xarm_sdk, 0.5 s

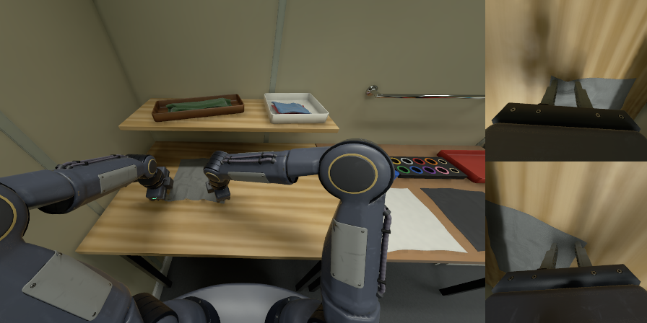R 446 91 21, 28 11 -95, -90 -33 -30, 33. L 452 296 21, 30 2 -95, 95 9 30, 33. Base. Head 0 42. Camera 55 1 550, 74 0 -67, 0 -100 0
right.set_servo_cartesian([446.2, 90.6, 20.8, -162.3, 0.1, -70.0])
right.set_gripper_position(257)
left.set_servo_cartesian([452.3, 296.2, 20.7, 162.3, 0.4, 95.1])
left.set_gripper_position(257)
base.move(0.0, 0.0, 0.0)
head.move(-0.1, 42.1)

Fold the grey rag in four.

right.set_servo_cartesian([442.5, 87.9, 17.6, -162.9, 0.1, -69.8])
right.set_gripper_position(263)
left.set_servo_cartesian([448.1, 294.8, 17.8, 163.0, 0.3, 95.3])
left.set_gripper_position(262)
base.move(0.0, 0.1, 0.0)
head.move(-0.1, 42.2)
